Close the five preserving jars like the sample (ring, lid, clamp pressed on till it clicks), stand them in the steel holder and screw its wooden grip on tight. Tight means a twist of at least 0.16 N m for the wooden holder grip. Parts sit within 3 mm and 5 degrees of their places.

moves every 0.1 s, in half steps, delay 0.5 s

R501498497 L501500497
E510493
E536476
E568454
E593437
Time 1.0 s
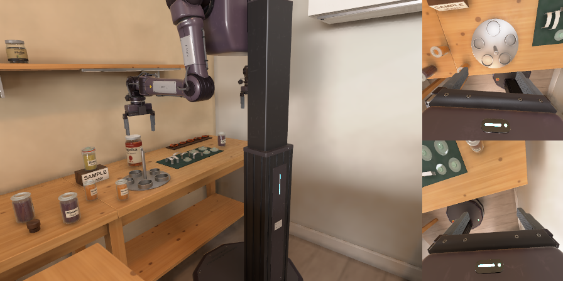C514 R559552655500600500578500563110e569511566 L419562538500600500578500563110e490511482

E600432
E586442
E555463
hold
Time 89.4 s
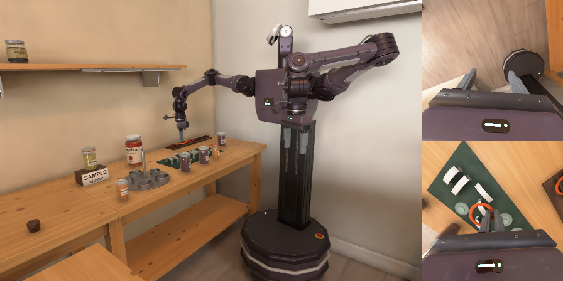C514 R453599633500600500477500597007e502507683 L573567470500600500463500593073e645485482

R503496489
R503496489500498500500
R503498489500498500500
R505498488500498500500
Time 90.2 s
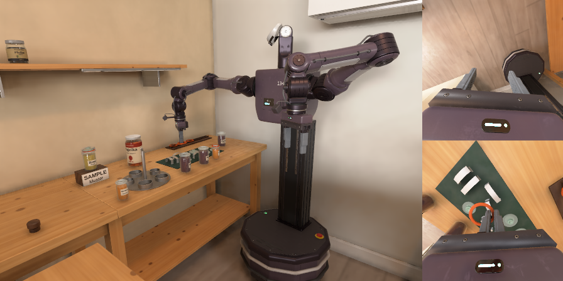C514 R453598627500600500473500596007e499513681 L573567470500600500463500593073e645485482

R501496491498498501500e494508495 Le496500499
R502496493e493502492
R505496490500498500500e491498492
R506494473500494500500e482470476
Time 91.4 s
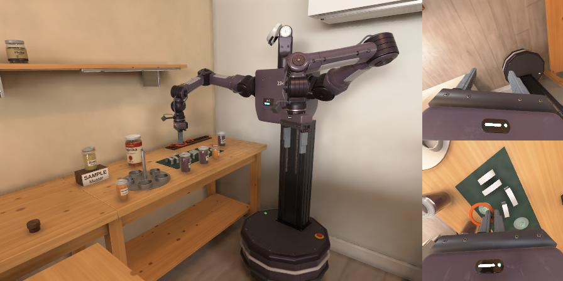C514 R454595607500600500461500592007e489497663 L573567470500600500463500593073e645485482

R508492464498494501500
R503496489
hold
hold
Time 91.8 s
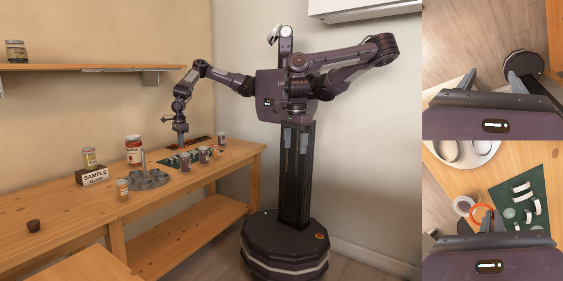C514 R458593582500600500447500585007e484489642 L573567470500600500463500593073e645485482

hold
hold
hold
hold
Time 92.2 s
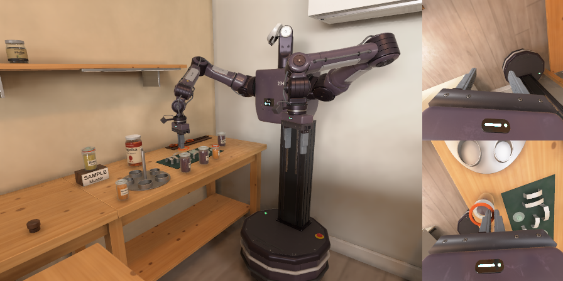C514 R459592575500600500443500582007e484488638 L573567470500600500463500593073e645485482

R501498504
hold
R501498504
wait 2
R504510501
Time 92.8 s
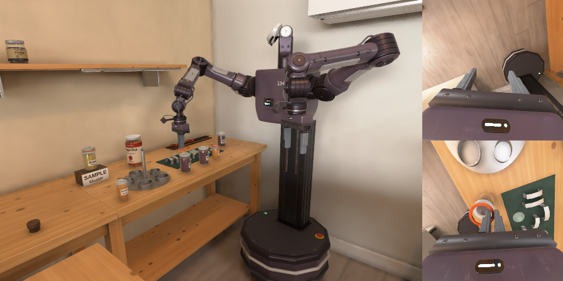C514 R459592575500600500443500582007e484488638 L573567470500600500463500593073e645485482

R506522500
R504524501
R501520502
R501514502
R503510501
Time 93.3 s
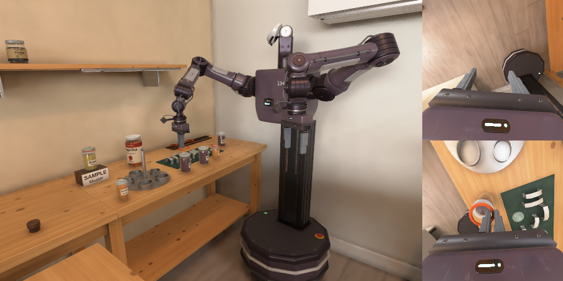C514 R459593576500600500443500583007e484488638 L573567470500600500463500593073e645485482

hold
hold
hold
hold
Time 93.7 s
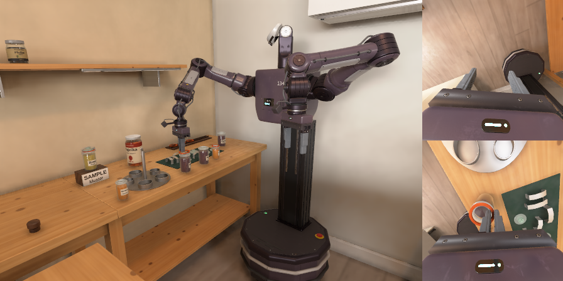C514 R460597576500600500443500582007e483490637 L573567470500600500463500593073e645485482

R501500502500498500513
hold
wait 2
R504504499
hold
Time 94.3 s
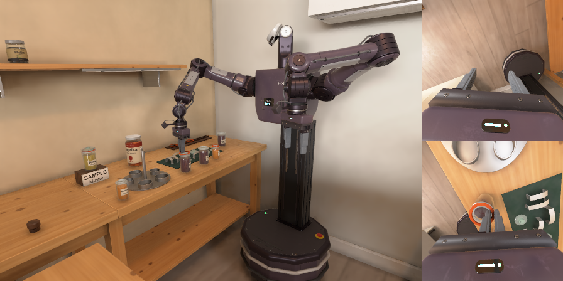C514 R460598576500600500443500582007e483491637 L573567470500600500463500593073e645485482

R502486499
R503462501
R503460529500506500500
R502486575500516500500
